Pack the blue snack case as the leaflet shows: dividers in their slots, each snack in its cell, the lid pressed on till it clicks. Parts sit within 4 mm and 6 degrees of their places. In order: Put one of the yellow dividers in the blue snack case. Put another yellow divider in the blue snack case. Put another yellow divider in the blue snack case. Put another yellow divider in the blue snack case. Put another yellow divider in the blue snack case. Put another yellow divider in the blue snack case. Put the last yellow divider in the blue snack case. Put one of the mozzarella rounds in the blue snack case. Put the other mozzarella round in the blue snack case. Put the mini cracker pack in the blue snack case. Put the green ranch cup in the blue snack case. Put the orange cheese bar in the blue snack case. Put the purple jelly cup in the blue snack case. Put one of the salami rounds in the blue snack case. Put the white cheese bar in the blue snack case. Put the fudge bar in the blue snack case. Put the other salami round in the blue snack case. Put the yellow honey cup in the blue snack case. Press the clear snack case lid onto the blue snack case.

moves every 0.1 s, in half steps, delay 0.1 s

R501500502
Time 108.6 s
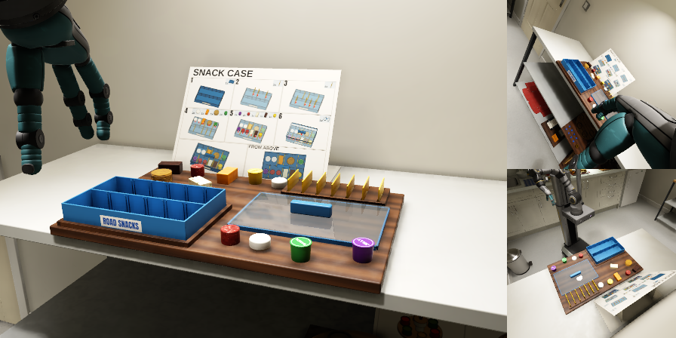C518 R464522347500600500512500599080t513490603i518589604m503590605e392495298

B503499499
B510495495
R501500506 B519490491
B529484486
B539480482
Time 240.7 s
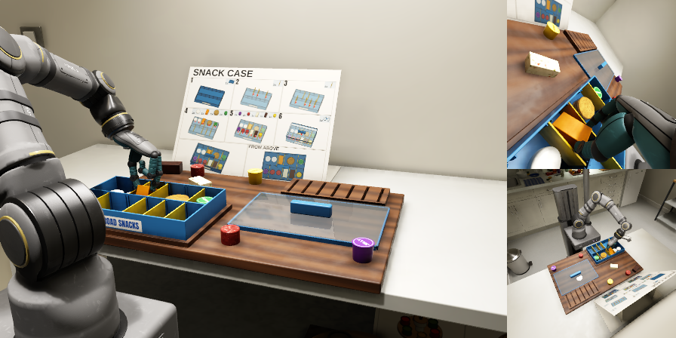C518 R445581485496599489593500464015t513519605i513556606m506538553e408511423

Ri500501500
R503498500t500498500i501501500
Rt500498500i500502500
Rt500498500i500503500
Rt500496500i500506500m500499503
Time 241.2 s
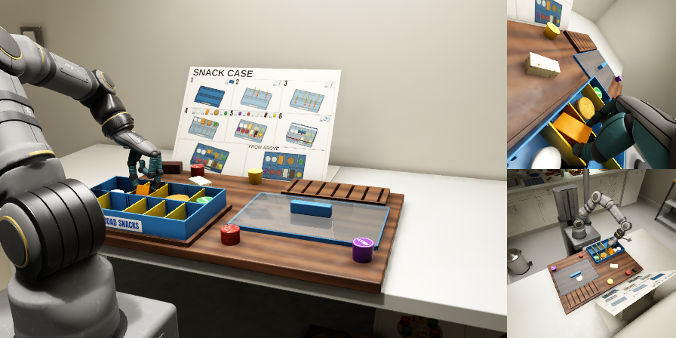C518 R445580485496599489593500464019t513516605i513559606m506538553e408511423

Rt500498500m500500505
hold
Rm499500505
R507488496500494500500m499500504
R522466488501484501500m500499504
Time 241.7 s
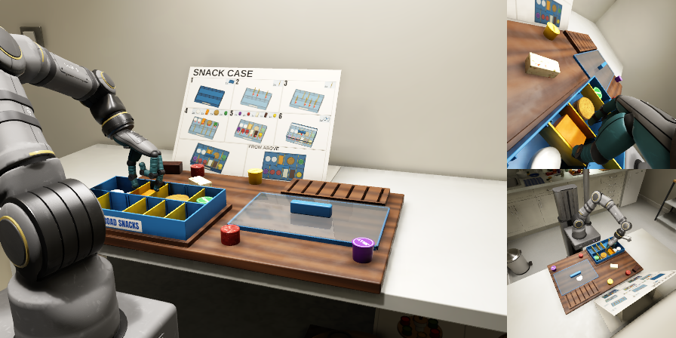C518 R445580485496599489593500464024t513514605i513564606m505537560e408511423

R547452474501472501500t500497500i500504500
R575454460504464502500t500496500m500500501e561440428
R596470447503458500500e586436416
R602484442504456502500
R599496442501458501500
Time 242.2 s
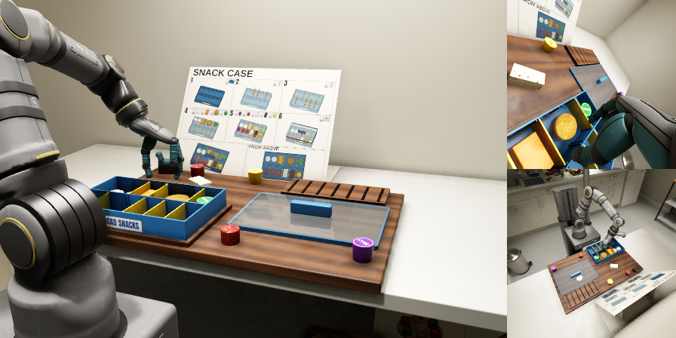C518 R460572477498600491599501489029t513511605i513568606m505537562e422499409

R589506449500462503500e697472418
R578510457499466501500e694498426
R575506462503468500500
R580498457504466499500
R595496449506460500500
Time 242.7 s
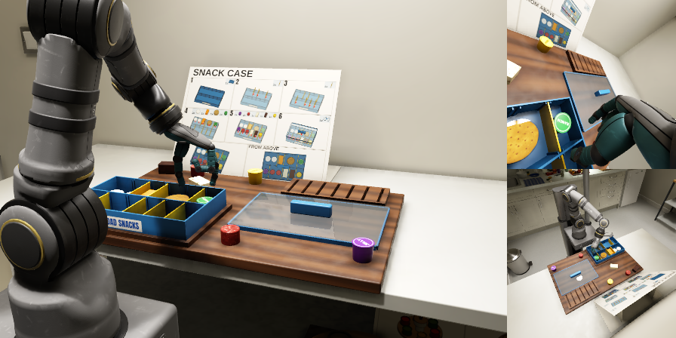C518 R475573468498600491599503512029t513510605i513568606m505537562e453497395

R605496442504456502500
R611498439504454502500
R611498437503454500500
R611500437504454499500
R611500437504454499500
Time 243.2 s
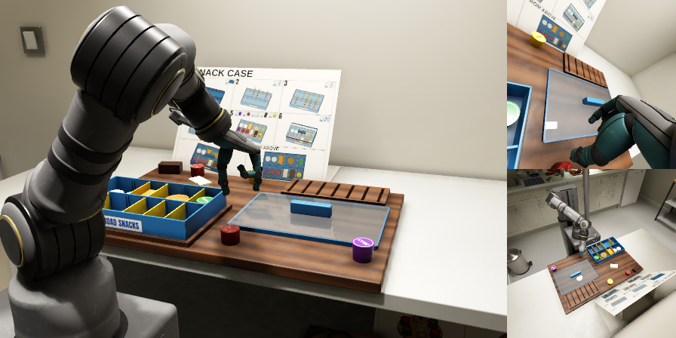C518 R499572455500600494589503546029t513510605i513568606m505537562e474513366

R612500438504454502500
R612500438503452500500
R612502438503452500500
R612502438503452500500
R611504439503454500500
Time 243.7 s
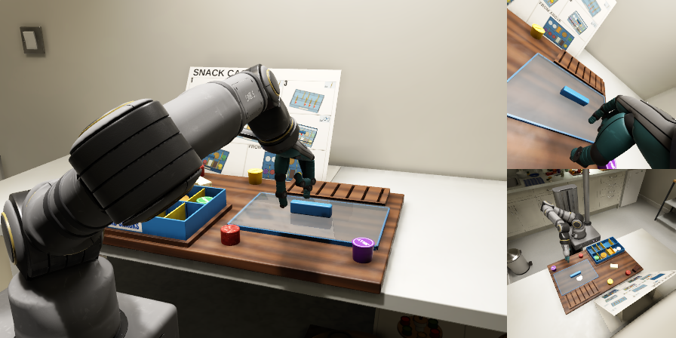C518 R523572442500600497568502574029t513510605i513568606m505537562e478531349

R608510439503454500500
R605518442503454500500e537584495
R586534451503458500500
R562550466503462500500
R534544481
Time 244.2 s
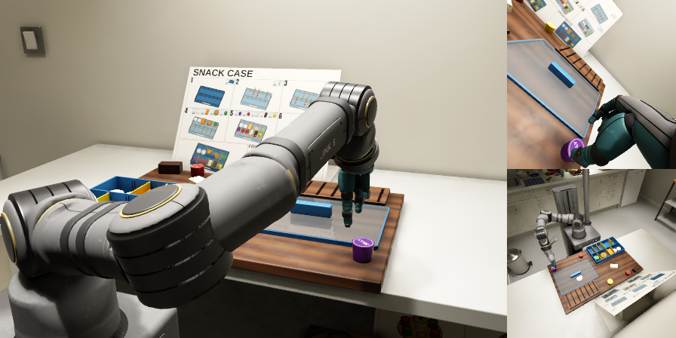C518 R542576431500600500544500590029t513510605i513568606m505537562e484545348

R516526493500486500500
hold
hold
hold
hold
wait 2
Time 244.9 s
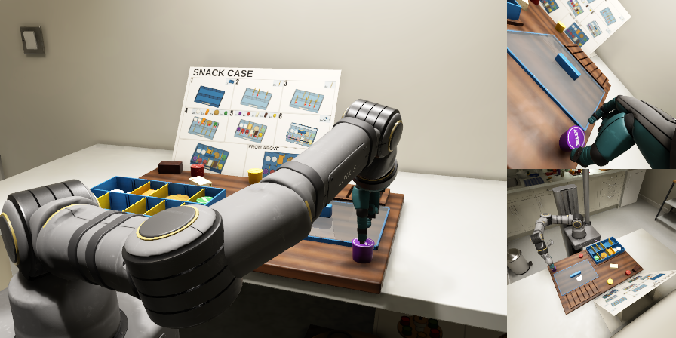C518 R545580429500600500536500593029t513510605i513568606m505537562e486550348

R498498504
hold
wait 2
R499508501
R497516500
R497526500
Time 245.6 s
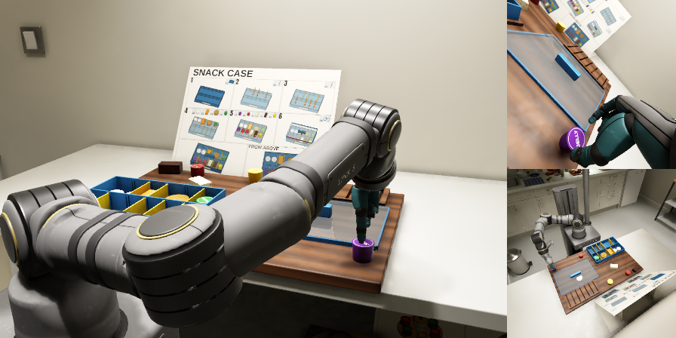C518 R545581430500600500536500593029t513510605i513568606m505537562e486550348

R499530501t500504500i500498500
R500532500t500506500i500495500
R500528500
R500520500t500505500i500494500
Rt500505500i500493500
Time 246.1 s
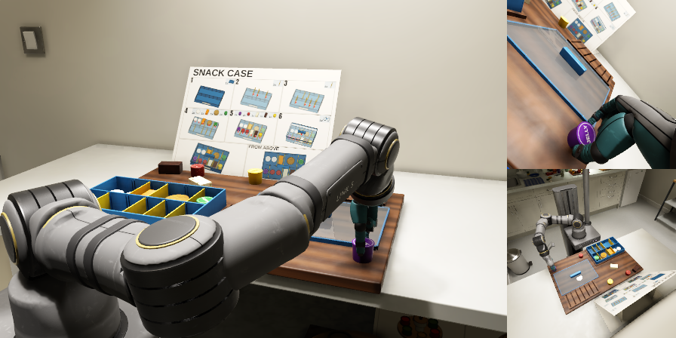C518 R544587429500600500536500593022t513516605i513563606m505537562e485552347

Rt500505500i500493500
Rt500501499i500497499
Rt500505499i500494498
Rt501509498i501490497m500500497
R500500503t501512498i501488498
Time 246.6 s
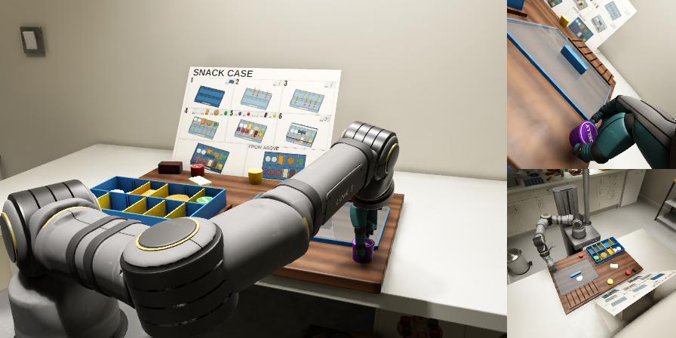C518 R544588429500600500536500593019t513517605i513560605m505537562e485552347

Ri501489498
Rm500500497
hold
R501484501m500500497
R501454501e501486504
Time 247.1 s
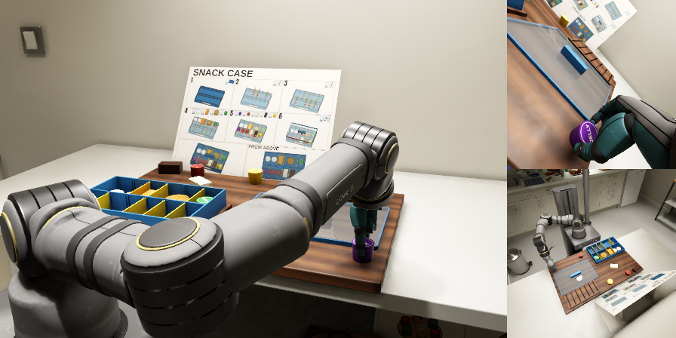C518 R544587429500600500536500593018t513517605i512559605m505537557e485552347

R489428505m500500498e498474504
R469414513e494466503
R440422524m500500498e485462495
R411444534e478466488
R391468542e472470482
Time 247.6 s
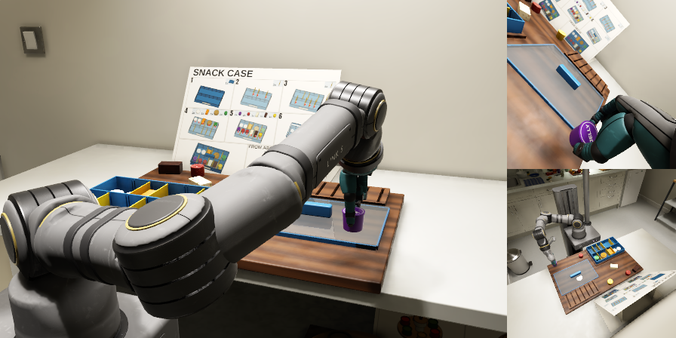C518 R536573432500600500536500593018t513517605i512559605m505537554e483546347

R378486546m500501498e471470484
R374494547e472474485
R373498549e478474491
R373500549e482470498
R373500549e487466504
